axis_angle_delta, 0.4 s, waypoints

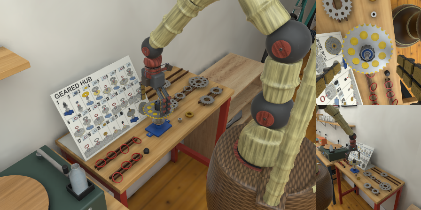R 491 -105 139, -1 0 -100, -90 44 1, 132. Base. Camera 55 821 919, 33 -73 -60, -91 -41 -1

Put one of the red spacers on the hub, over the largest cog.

position: 0.3 0.6 6.6; rotation: 0.17 0.22 -0.96 1.7; gripper: 9.2
base: 0.0 0.0 0.0
